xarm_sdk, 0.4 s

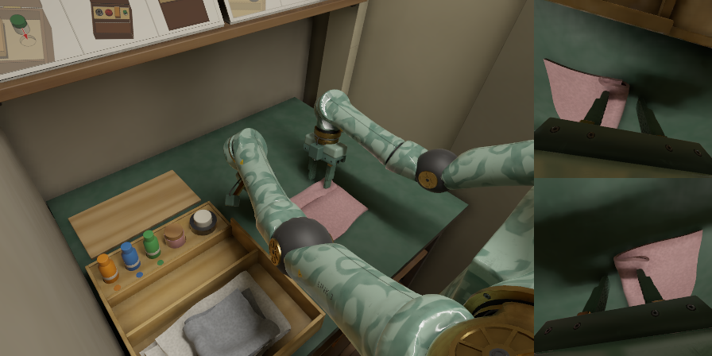R 554 -180 824, -15 17 -97, -99 2 16, 48. L 556 9 826, -15 -23 -96, 99 -2 -15, 48. Base. Camera 135 416 1495, 53 -50 -69, -66 -75 4
right.set_servo_cartesian([554.3, -180.1, 823.8, 170.9, 9.7, -92.5])
right.set_gripper_position(369)
left.set_servo_cartesian([555.8, 8.6, 826.0, -171.0, 13.1, 91.1])
left.set_gripper_position(372)
base.move(0.0, 0.0, 0.0)

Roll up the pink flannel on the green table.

right.set_servo_cartesian([553.3, -179.5, 816.6, 171.1, 9.8, -92.5])
left.set_servo_cartesian([555.0, 7.5, 818.5, -171.2, 13.2, 91.1])
